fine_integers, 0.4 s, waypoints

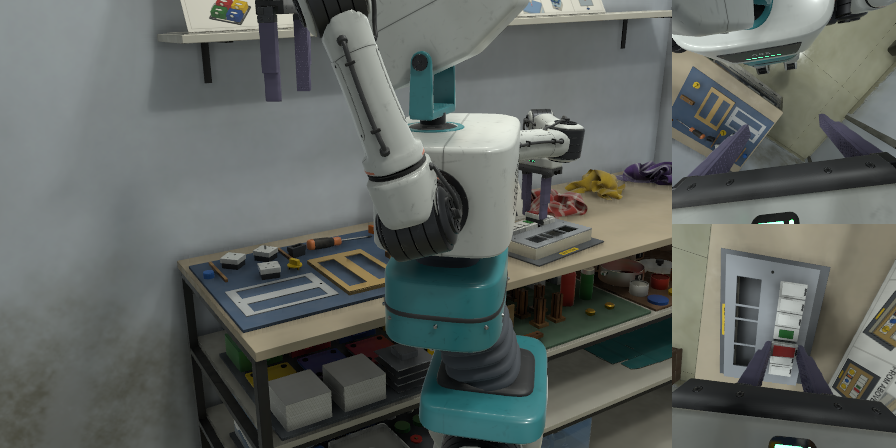R -94 -777 80, 0 0 -100, 80 -60 0, 46. L 303 37 518, 0 0 -100, 0 100 0, 128. Base. Camera -102 1061 634, 29 -90 -31, -95 -30 -4
-9368,-77667,8012,-28051,-14101,0,4584,30266,3679,51760,6,31400,-5,12800,0,0,0

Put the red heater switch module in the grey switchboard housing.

-9341,-77698,7159,-28064,-14096,3,3614,30285,3712,51752,5,31400,-8,12800,2,2,2
